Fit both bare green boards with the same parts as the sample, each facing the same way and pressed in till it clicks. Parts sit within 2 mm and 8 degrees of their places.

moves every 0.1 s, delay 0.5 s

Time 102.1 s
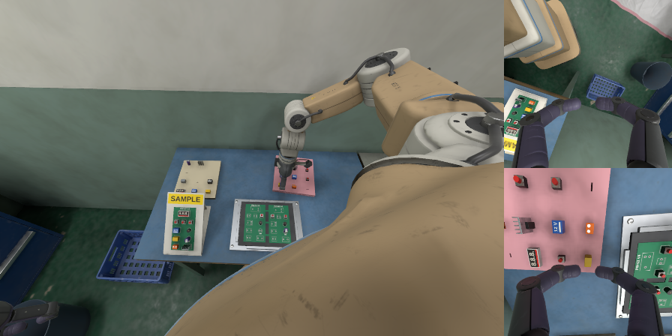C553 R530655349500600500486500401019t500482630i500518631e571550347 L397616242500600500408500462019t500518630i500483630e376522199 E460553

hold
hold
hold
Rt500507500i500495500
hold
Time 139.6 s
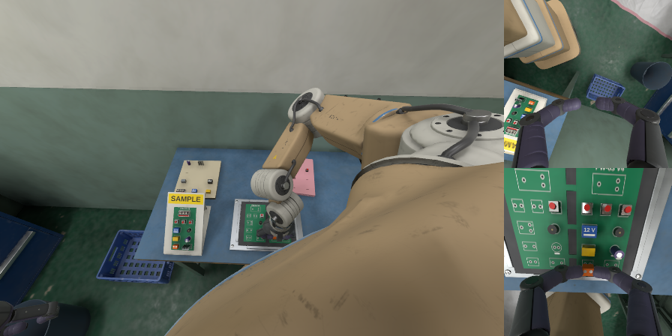C553 R520659295500600499600500497010t500486629i500513630e538568342 L397616242500600500408500462019t500518630i500483630e377522199 E460553

R500502500
R500503500
R501502499
R501502499
R501503499
hold
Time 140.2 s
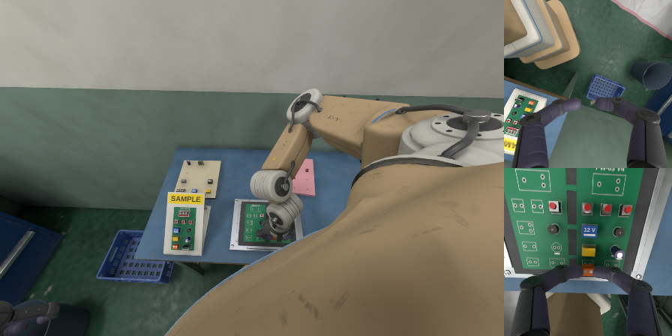C553 R520660295500600500600500497010t500486629i500513630e537569342 L397616242500600500408500462019t500518630i500483630e377522199 E460553

hold
hold
R501502500
R501504500
R501506500
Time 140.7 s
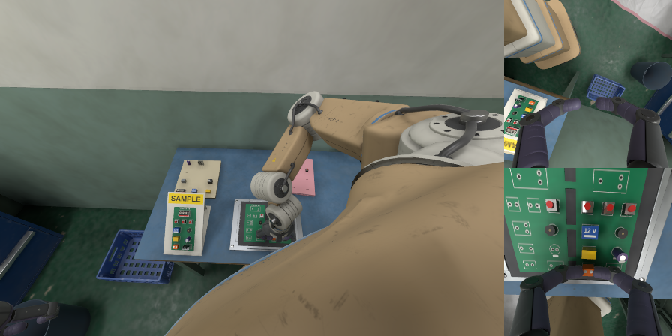C553 R520661295500600500600500497010t500486629i500513630e538570341 L397616242500600500408500462019t500518630i500483630e377522199 E460553

R501507499
hold
hold
R501502499
R501499500
R501499500
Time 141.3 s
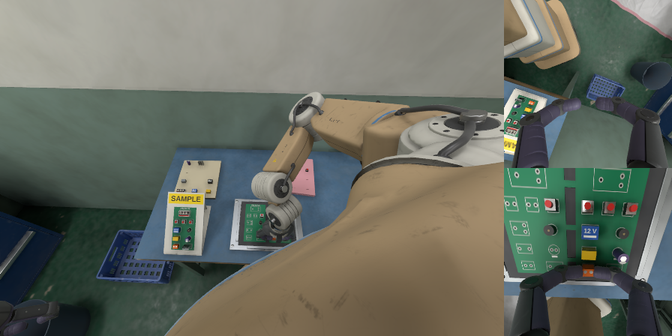C553 R520662296500600500600500497011t500486628i500514629e539570342 L397616242500600500408500462019t500518630i500483630e377522200 E460553

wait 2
Rt500508496i500486493
R501499499t500500499i500499500
Rt500498500i500502500
Rt500496500i500504500
Rt500492501i500508500
Rt500491502i500509501
Rt500495501i500506501
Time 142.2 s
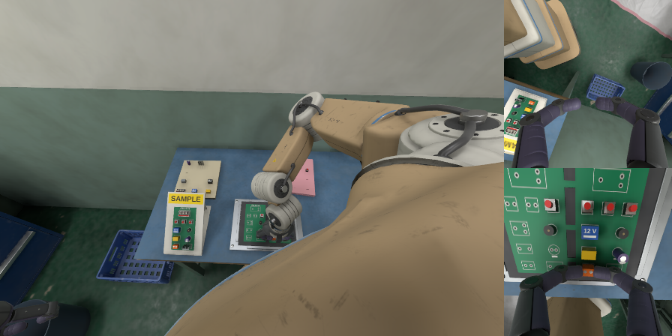C553 R520662296500600500600500497011t500486629i500513630e539570341 L397616242500600500408500462019t500518630i500483630e377522200 E460553

hold
hold
hold
hold
R500498500
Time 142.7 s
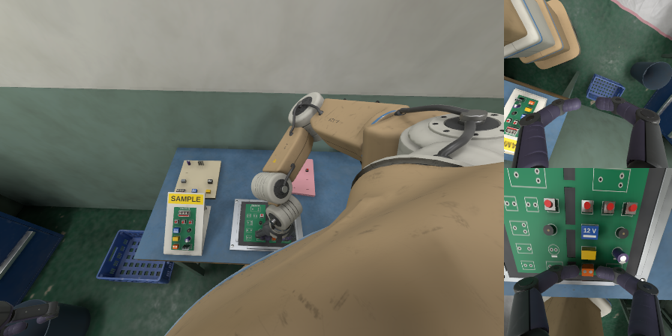C553 R520662295500600500600500497028t500477630i500522630e538570341 L397616242500600500408500462019t500518630i500483630e377522199 E460553

R500492500
R501483499
R502478501
R503478506
R507484515500501500500
R512492529500502500500e537479514
R517497542
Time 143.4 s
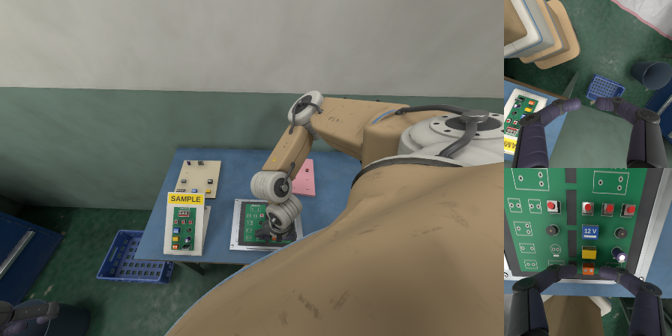C553 R520659295500600500600500497030t500477630i500523631e537568342 L397616242500600500408500462019t500518630i500483630e377522199 E460553

R520499553500502500500
R522499557500503500500
R523499558500503500500
R522499558500502500500
R521499557500502500500
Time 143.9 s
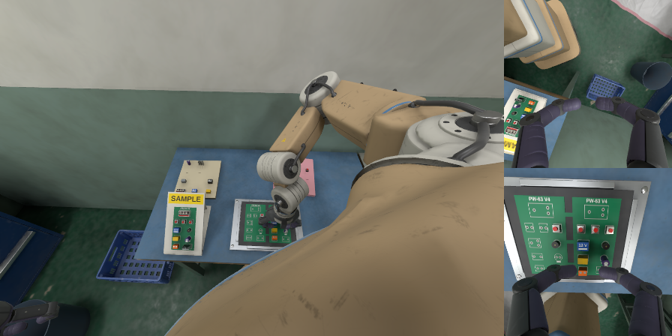C553 R525652308500600500600500495030t500477630i500523631e551558348 L397616242500600500408500462019t500518630i500483630e377522199 E460553

R522498559501502500500
R522498558501502500500e511491497
R522498556501503500500e504493499
R520498552e498497501
R516500541501502500500e493500503
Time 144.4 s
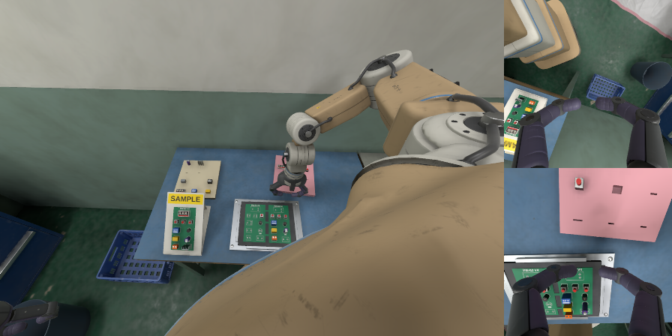C553 R536652339500600499599499490030t500477630i500523631e578549345 L397615242500600500408500462019t500518630i500483630e376522199 E460553

R510502527
R505502515
hold
hold
hold
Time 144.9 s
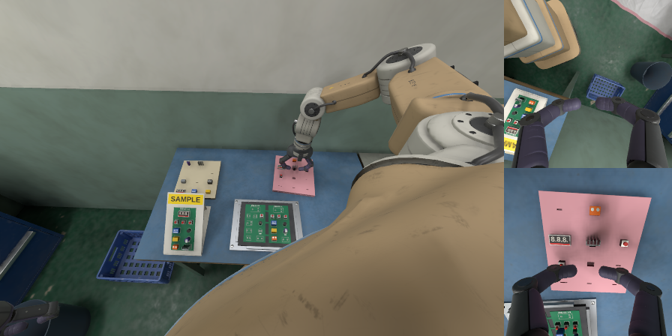C553 R546653367500600499599500486030t500477630i500523631e580546345 L397616242500600499408500462019t500518630i500483630e376522199 E460553

hold
hold
R499498498
hold
R499498498
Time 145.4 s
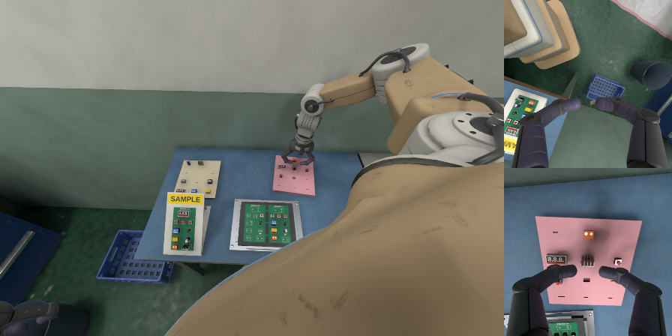C553 R548653371500600500599500485030t500477630i500523631e579547345 L397616242500600499408500462019t500518630i500483630e376522199 E460553

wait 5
R500503499
R500508499
R500509499
R500508499
R501505498
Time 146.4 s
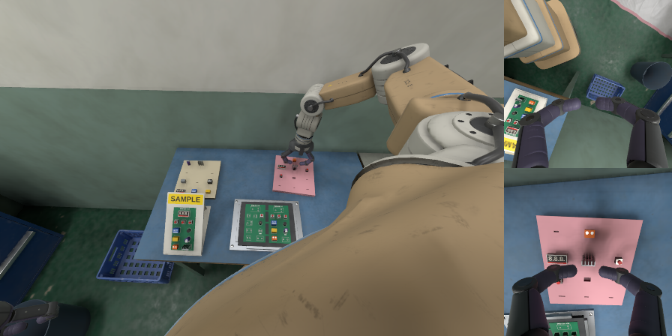C553 R547653371500600500599500485030t500477630i500523631e579547345 L397616242500600499408500462019t500518630i500483630e376522199 E460553

R500502499
R500500499
hold
hold
Rt500506500i500495500
